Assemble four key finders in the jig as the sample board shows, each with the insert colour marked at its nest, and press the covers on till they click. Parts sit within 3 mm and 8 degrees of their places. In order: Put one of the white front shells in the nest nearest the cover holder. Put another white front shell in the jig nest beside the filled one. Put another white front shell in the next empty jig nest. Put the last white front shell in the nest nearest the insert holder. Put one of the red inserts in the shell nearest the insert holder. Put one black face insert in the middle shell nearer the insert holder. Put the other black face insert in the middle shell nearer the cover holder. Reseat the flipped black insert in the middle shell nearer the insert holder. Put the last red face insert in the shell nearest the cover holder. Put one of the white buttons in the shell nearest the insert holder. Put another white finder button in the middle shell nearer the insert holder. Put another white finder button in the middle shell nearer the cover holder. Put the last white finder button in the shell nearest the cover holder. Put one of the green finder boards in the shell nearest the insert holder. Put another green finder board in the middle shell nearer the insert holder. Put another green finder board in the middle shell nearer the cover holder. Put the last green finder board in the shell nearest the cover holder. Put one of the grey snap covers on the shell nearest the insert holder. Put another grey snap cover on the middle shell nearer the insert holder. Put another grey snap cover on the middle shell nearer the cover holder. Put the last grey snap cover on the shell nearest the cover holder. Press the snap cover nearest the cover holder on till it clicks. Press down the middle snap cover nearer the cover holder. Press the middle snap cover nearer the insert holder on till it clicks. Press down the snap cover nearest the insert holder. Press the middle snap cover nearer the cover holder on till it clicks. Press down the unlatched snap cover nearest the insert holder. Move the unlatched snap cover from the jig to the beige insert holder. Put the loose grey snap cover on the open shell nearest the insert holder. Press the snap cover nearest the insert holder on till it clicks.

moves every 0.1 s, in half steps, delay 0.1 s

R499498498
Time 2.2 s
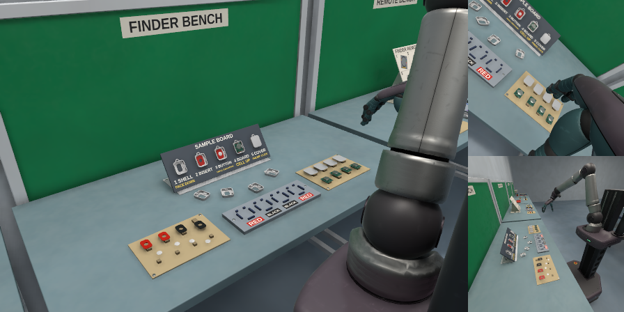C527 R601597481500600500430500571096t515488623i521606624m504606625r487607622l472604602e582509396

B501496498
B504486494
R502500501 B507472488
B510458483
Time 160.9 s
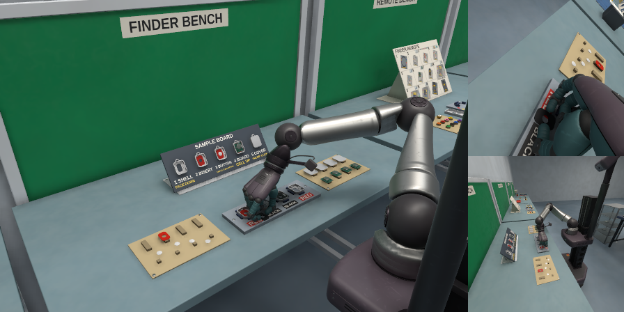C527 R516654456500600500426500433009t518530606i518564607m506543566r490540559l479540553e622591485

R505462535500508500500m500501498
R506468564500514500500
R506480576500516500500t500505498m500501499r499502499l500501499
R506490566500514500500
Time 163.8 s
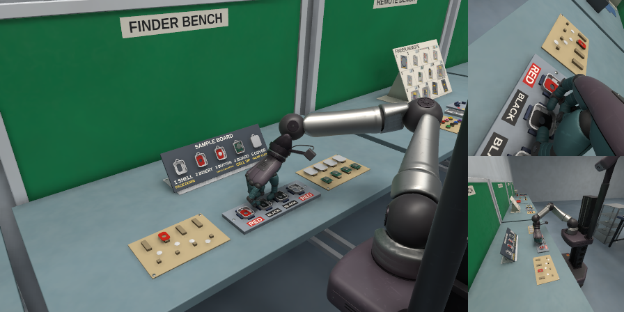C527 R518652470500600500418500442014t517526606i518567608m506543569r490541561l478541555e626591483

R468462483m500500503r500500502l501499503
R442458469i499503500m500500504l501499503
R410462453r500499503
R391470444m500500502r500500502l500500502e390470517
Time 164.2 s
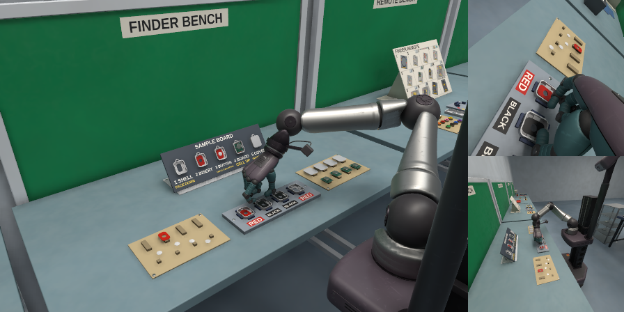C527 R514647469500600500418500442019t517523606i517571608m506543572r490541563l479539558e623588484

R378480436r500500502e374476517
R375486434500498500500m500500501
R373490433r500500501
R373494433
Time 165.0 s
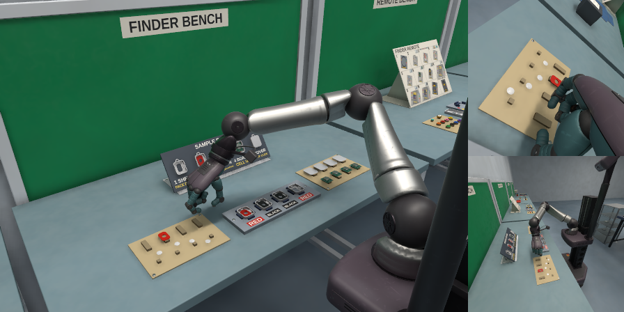C527 R476643450501600500419501441019t516523606i517571608m506543574r490540566l478539560e582581485

R384522439
R399528446
R425532460
R451532474
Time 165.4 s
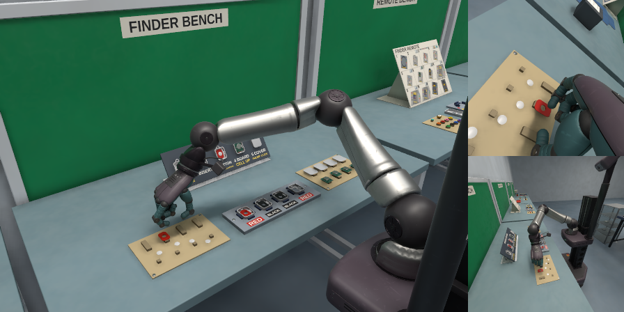C527 R457646440501600500420501441019t516523606i517571608m506543574r490540566l478539560e562584481

R476522488
R491512494
hold
hold
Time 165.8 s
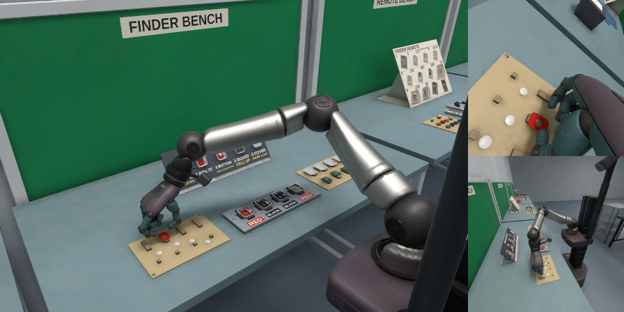C527 R451651437500600500420500441019t516523606i517571608m506543574r490540566l478539560e555586479

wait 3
R504496501
hold
hold
R504508501t500501500i500498500
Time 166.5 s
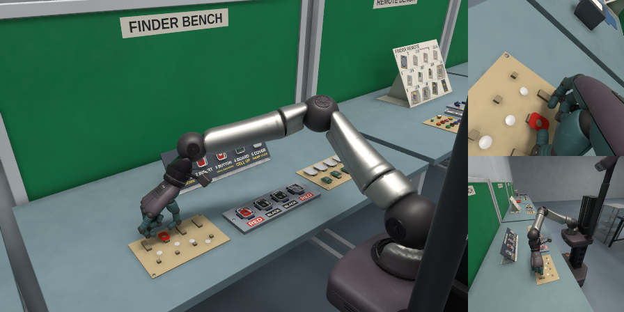C527 R451651437500600500419500441019t516523606i517571608m506543574r490540566l478539560e556586479

R504518501500498500500t501504499i501496498m500500498r500500498l501500498
R504524501t500501500i500499500m500500501r500500501l501500500e499518508
R504520501t500503499i500497499m500500499r500500499l500500499e499518508
Rt500499500i500500501m500500501r500500501l500500501
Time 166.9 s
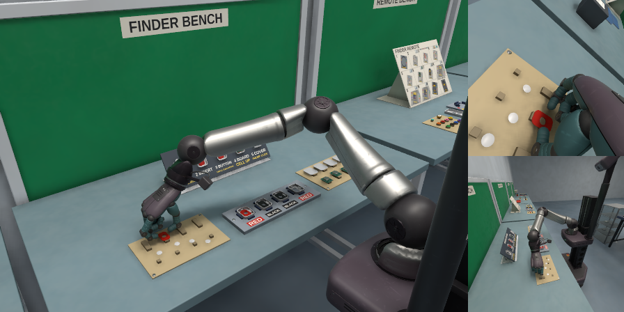C527 R451654437500600500420500440016t517525606i517569607m506543574r490540565l479539559e555587479

Rt500502500i500497500m500500499r500500499l500500499
R502500500t500499500i500499500m500500501r500500501l500500501
Rt500502500i500497499m500500499r500500499l500500499
Rt501504501i501496501m500500501r500500501l500500501
hold
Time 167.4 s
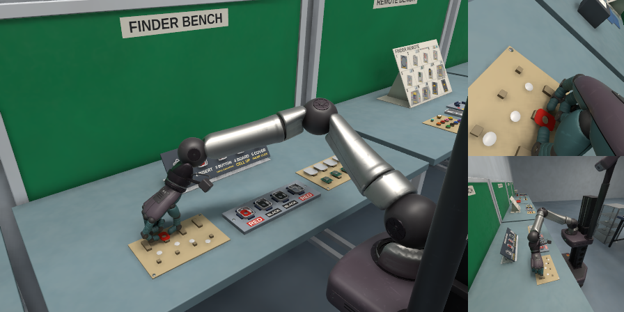C527 R451655437500600500420500440014t517526606i517567607m506543574r490540565l479539559e555589480

Ri500496501
Rt500503500i500495500
Rt500499499i500498499
Rt500502498i501496498m500500498r500500498l500500498
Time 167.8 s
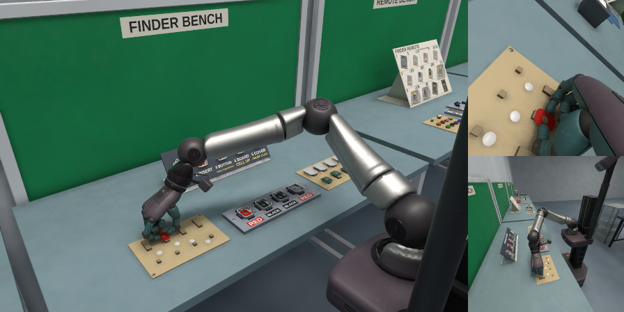C527 R451655437500600500420500440009t518529607i518563609m506543574r490540566l478539560e555589480

Rm500500497r500500497l501500497
R502496500t500505498i500496498m500500497
R504484501i501495498m500500497r500500497l501501497
R512468504i501495498m500500497r500500497
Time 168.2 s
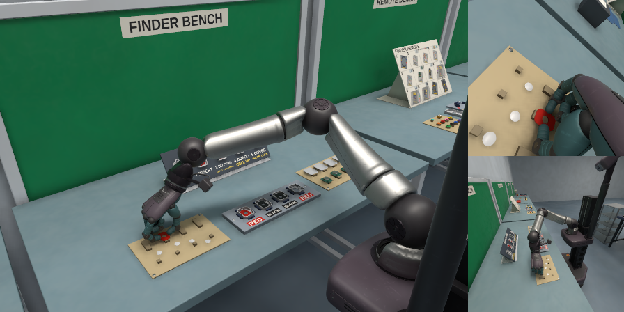C527 R451655437500600500420500440008t518530607i518563608m506543571r490540563l479539557e555589480

R536456518m500500497l500500498
R567450535m500500497r500501498l500500498
R599454554e605476531
R619462565e624482534
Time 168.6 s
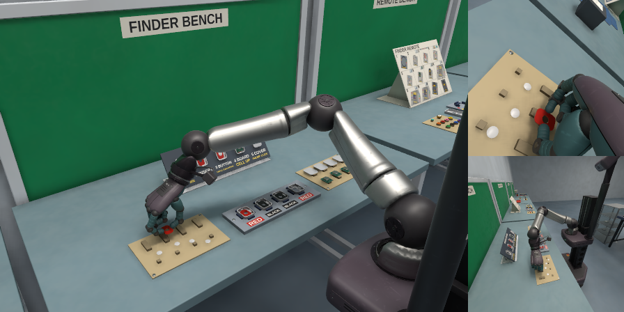C527 R455650440500600500420500440008t518530607i518563608m506543568r490540560l479540555e560586481

R630472573t500503498m500501499r500501498l500501499e636490534
R634478574500500500500e642496526
R636484574e643502520
R636488574e644508512
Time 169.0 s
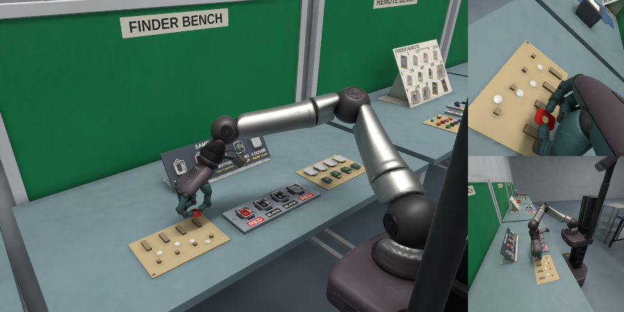C527 R474644450500600500420500440009t518530607i518563608m506544566r490542558l479541553e581583486

R636490576e641512504
R636492576e640518496
R636496576e637522489
R636498574e632526482
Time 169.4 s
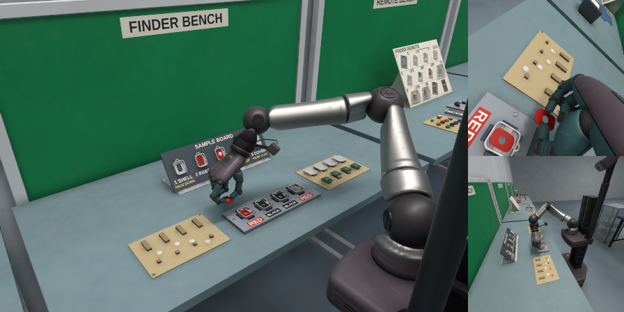C527 R495643462499600500420499440009t518530607i518563608m506544566r490542558l478541553e603584487

R636500574e627530475
R634502574500502498500e622532469
R634506576
R632508573
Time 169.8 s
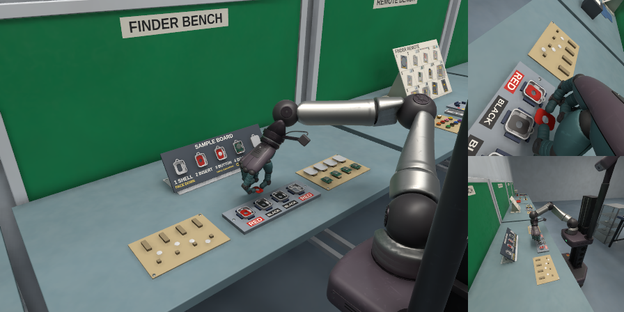C527 R516643474499600500420500440009t518530607i518563608m506544566r490542558l478541553e624589483

R627512571
R618516563
R592520549e564532469
R565522535
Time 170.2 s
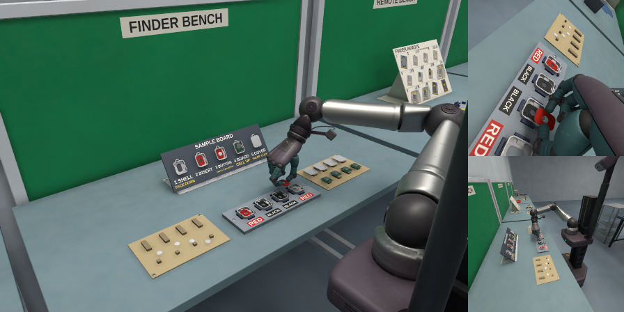C527 R536644485499600500419500441009t518530607i518563608m506544566r490542558l478541553e640594477

R536518518
R517510509
hold
hold
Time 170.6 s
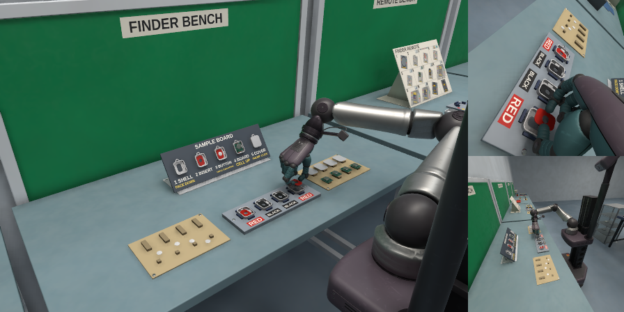C527 R545647490500600500419500441009t518530607i518563608m506544566r490542558l478541553e646597474

hold
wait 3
R499500496
hold
hold
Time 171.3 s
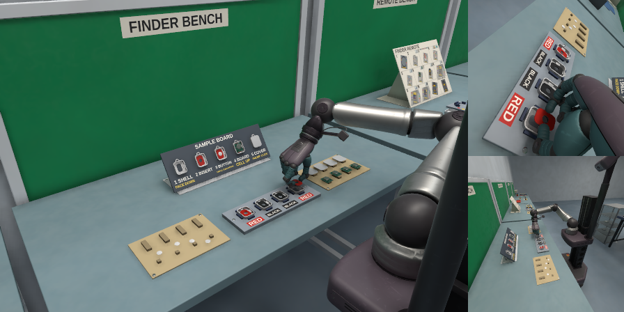C527 R545648490500600500419500441009t518530607i518563608m506544566r490542558l478541553e646597474

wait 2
R500508498500502502500
R500518500500504502500
R500524500
R500520500t500502499i501496498
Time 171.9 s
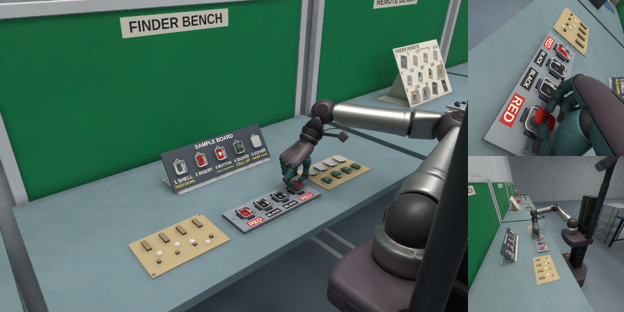C527 R545649490500600500419500441009t518530607i518563608m506544566r490542558l478541553e646598474

R500512498t500501500i500498500
Rt500499500i500501500
Rt500496500i500504500
Rt500495500i500505500
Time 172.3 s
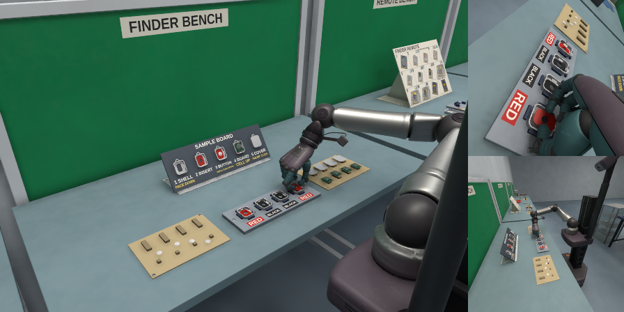C527 R544651490499600500418499442009t517529607i518563609m506544566r490542558l478541553e646599474

R500500498t500498500i499504500m500500502r500500502l500500502
Rm500499505r500500503
Ri499501499m500499505r500500503
Rl500500502
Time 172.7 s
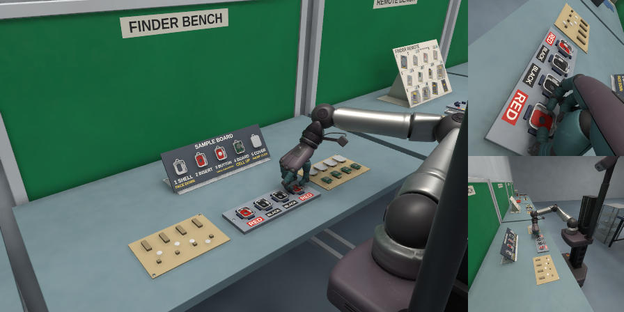C527 R545652490499600500418499442015t518526607i517567608m506544568r490542560l478541554e646599474

Rr500500502
Rm500500502
Rm500500502r500500502l500500502
Ri500499500m500500502r499500502
hold
Rm500500501l500499501
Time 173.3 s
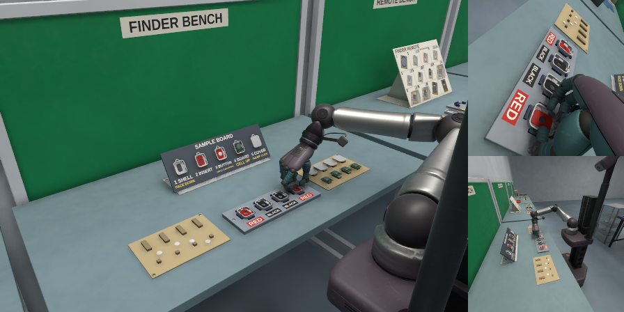C527 R544652490499600500418499442014t518526607i517568608m506543573r490542564l478541558e646599474

R500496498r500499501
R499486496500498500500
R491472491500494500500r500499502l501499501
R466464472500480500500t500501500i500499500
R437462452500466500500
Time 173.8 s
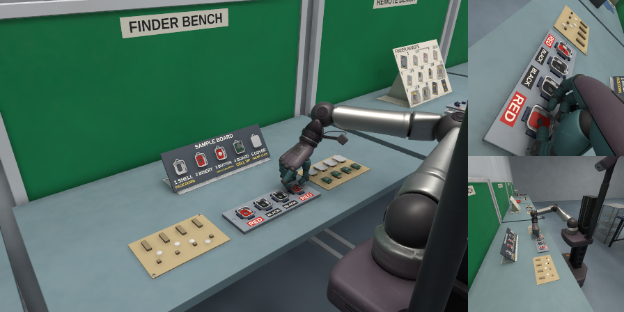C527 R544649490499600500419499441014t518527607i517567608m506543574r490540566l478539559e646598474

R409468433502456500500e406494558
R393474420502450502500
R384480413502448502500
R380486410500448502500
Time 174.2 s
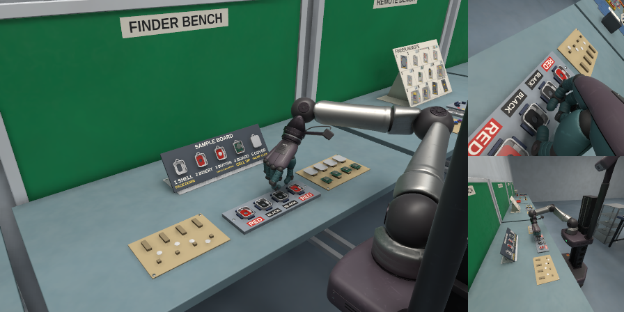C527 R530645480499600500435499424013t518527607i517567608m506543574r490540566l479539559e634597482

R378490410500448502500e349502549
R379492408500450502500e340506540
R379494408500450502500e333514530
R378496410499450504500
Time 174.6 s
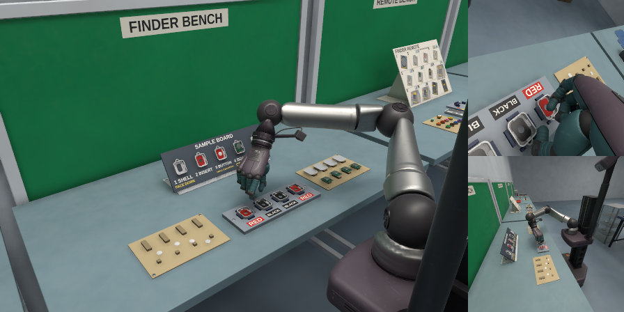C527 R511643466498600500459499409013t518527607i517567608m506543574r490540566l479539559e611597490

R378500410499448504500
R378502410501448504500
R379504408502448502500
R379504408502448502500e320518458
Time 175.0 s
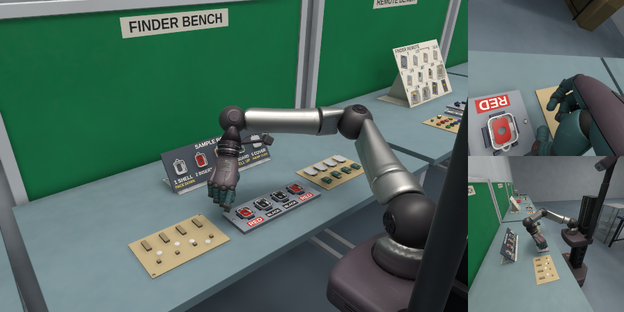C527 R492643453497600499486498401013t518527607i517567608m506543574r490540566l479539559e584598492

R380508410500448502500e323524444
R380510410500450502500e325528428
R380514410500450502500e330522409
R382518411501450504500e335526393
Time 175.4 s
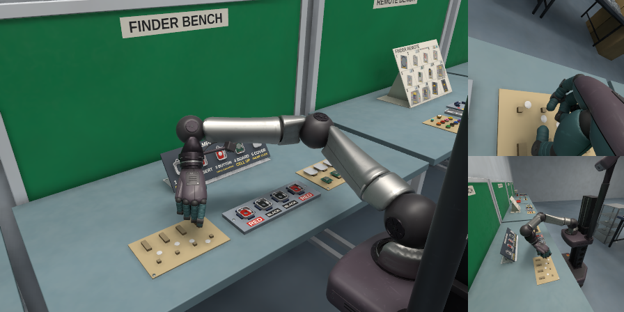C527 R472644439497600498513498401013t518527607i517567608m506543574r490540566l479539559e556601485

R390524416501448504500
R403528424501448504500
R426534442502452502500
R452532460502460502500
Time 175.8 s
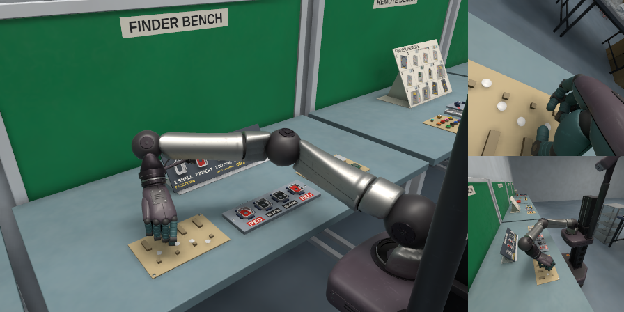C527 R455649426496600497540499409012t518527607i517567608m506543574r490540566l479539559e531605467

R477522480500474502500
R491512491500486502500
hold
hold
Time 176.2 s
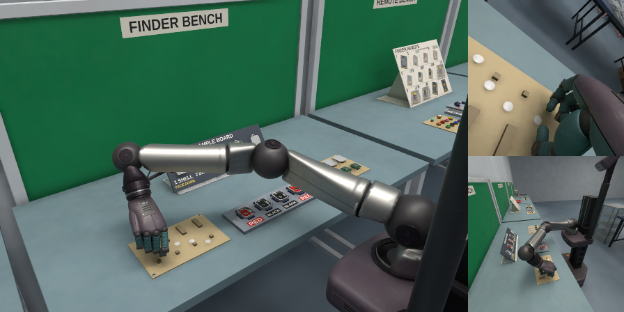C527 R450652423496600496553499415012t518527607i517567608m506543574r490540566l479539559e521608456

R502498500
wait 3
R504498501
R504498503
hold
hold
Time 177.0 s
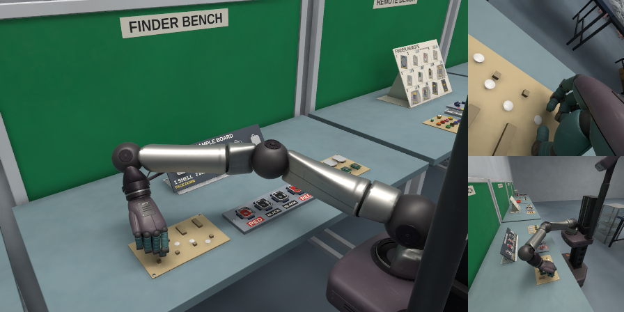C527 R450652423496600497554499416012t518527607i517567608m506543574r490540566l479539559e521608456

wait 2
R506508499t500501499i500499499
R509518497t500503499i501497499m500501498r500500497l500500498
R508522499502500500500t500500499i500499500m500501500r501500500l501500500
R504520499t500502499i500497499m500500499r500500498l500500499
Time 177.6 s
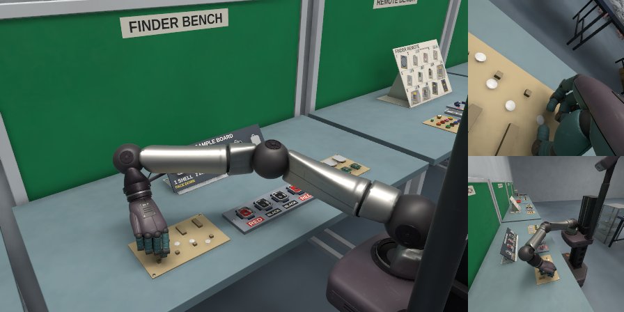C527 R450654423496600497553500416010t518529606i518565607m506544573r490540565l478539559e522608456

Rt500501501i500499501m500500502r500500501l500500501
R502506498t500501500i500499500m500500501
Rt500500501i500501501
Rt500502499i500498499m500500499l501500500
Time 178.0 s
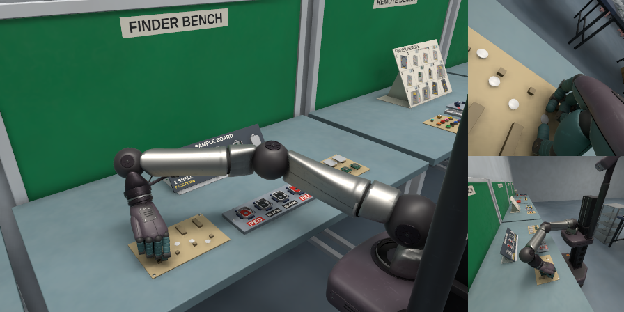C527 R450656423496600497554500416009t518530606i518564607m506544574r490540566l478539559e522609457

Rt500504500i500496500m500500501l501500500
Rt500504500i500495500m500500501
Rt500503501m500500501
Rt500502500i500497500
Rt500502500
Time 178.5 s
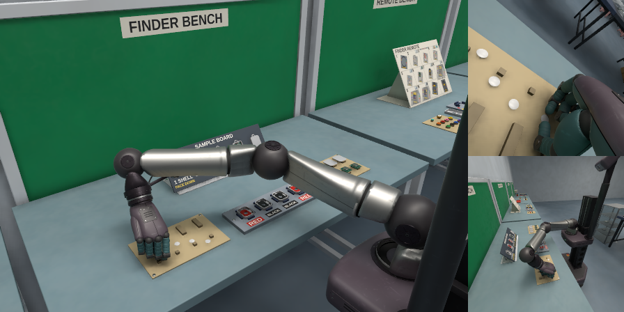C527 R450656423496600497554500416003t518534606i518560608m506543574r490540566l479539559e522609457

Rt500499500i500499500
Rt500500499i500497499m500500499r500500499l500500499
Rt500501499m500500497r500500497l500500497
Rt500502499i500496499
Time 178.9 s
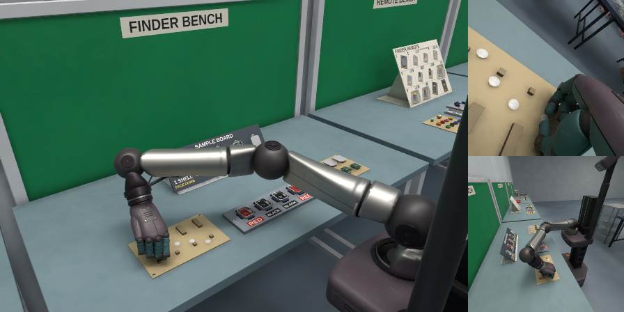C527 R450656423496600497554500416001t518535606i518558608m506543574r490540566l479539559e522609457

Rt500503499m500500497r500500497
Rm500500497r500500497l501501498
R502496500i501497499m500500497l501501498
Rm500500497r500501497l500501498
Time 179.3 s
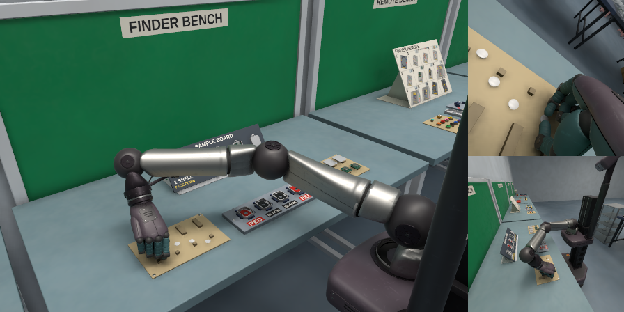C527 R450656423496600497554500416001t517534606i518557608m506543570r490540562l479539556e522609457

R502492500m500500497l500501498
R504486499
R504480499
R504482499i500497498m500501499r500501499
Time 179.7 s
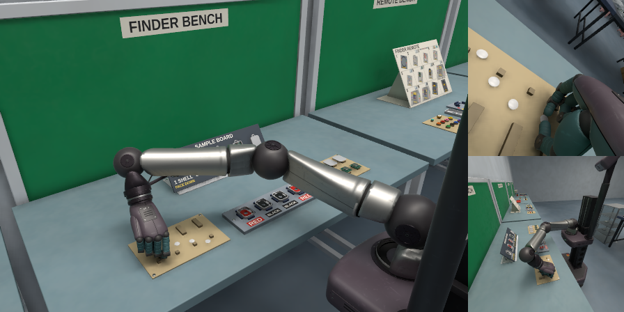C527 R450655423496600497554500416001t517534606i519557608m507543567r490541559l479541553e522609457

hold
R502494500
hold
hold
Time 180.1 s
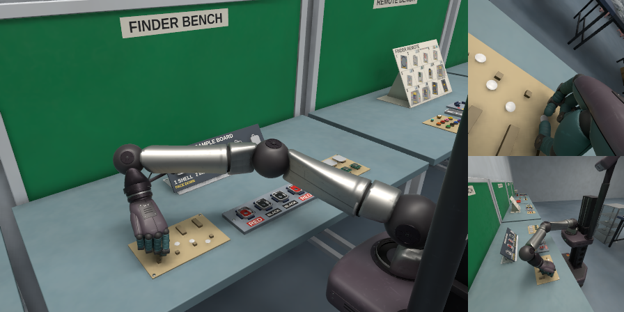C527 R451653423496600497554500416001t517534606i518557608m507544566r490542558l479541553e522608457

hold
R508486503500506498500
R515474508501514496500
R535458522501522494500m500500501e536488544
R559452538499526492500i500498499r500500501l500500501e558480568
